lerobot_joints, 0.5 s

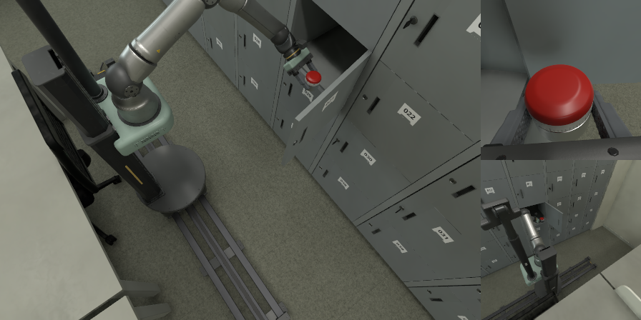R joints 1 55 -12 85 -73 47 -52, 664 -275 127, 17 -84 -52, -98 -21 3, 61. Torso joints 530. Camera -11 -749 1114, 23 33 -92, 82 -57 0
{"j1.pos": 0.5, "j2.pos": 55.1, "j3.pos": -12.2, "j4.pos": 85.3, "j5.pos": -73.2, "j6.pos": 47.2, "j7.pos": -52.5, "grip.pos": 56, "t1.pos": 529.6}

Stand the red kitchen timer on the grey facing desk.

{"j1.pos": -0.5, "j2.pos": 46.9, "j3.pos": -14.7, "j4.pos": 99.1, "j5.pos": -64.7, "j6.pos": 56.1, "j7.pos": -44.0, "grip.pos": 46, "t1.pos": 529.6}
